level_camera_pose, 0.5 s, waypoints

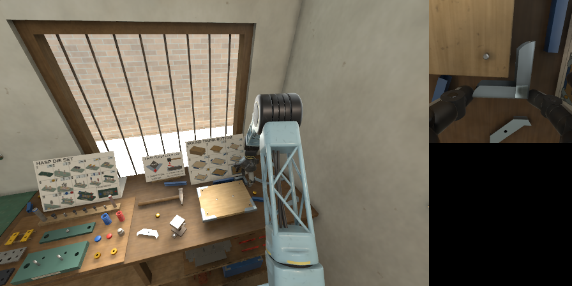R 209 790 769, 0 100 -1, -23 1 97, 71, tips 0 -48 176, 30 96 176, 0 46 178, -30 106 172. Base. Head -12 33. Camera 871, 0 55 83, 100 0 0
R552698442500600499477501597071t500500500i500500500m500500500r500500500 B500500500 E500500

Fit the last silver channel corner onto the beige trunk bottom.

R552700442500600499478501597056t500509499m500487499r500504497 E498500
